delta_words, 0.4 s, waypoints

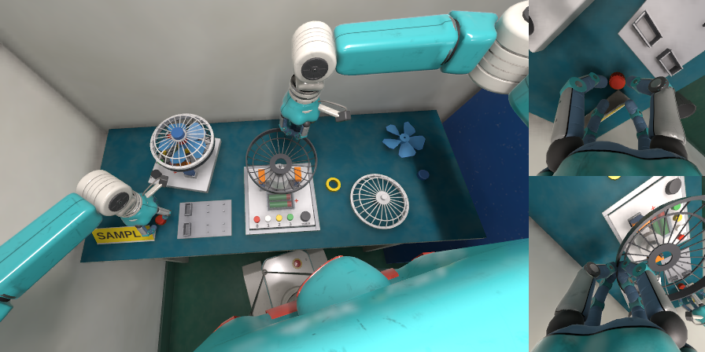R 65 501 319, -4 100 -4, -95 -5 -31, 0, tips 0 -6 122, 6 0 122, 0 6 122, -7 0 122. L -311 646 144, -1 100 0, 100 1 6, 39, tips 0 26 123, 26 0 123, 0 -26 123, -27 0 123. Base. Camera 694, -2 93 38, 100 2 0

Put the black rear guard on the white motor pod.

R left 1 down 31 near 1 tipnear 1 tipleft 1t500529475i462499462m500463461r538499456 L open 1t500500500i500500500m500500500r500500500 B500500500
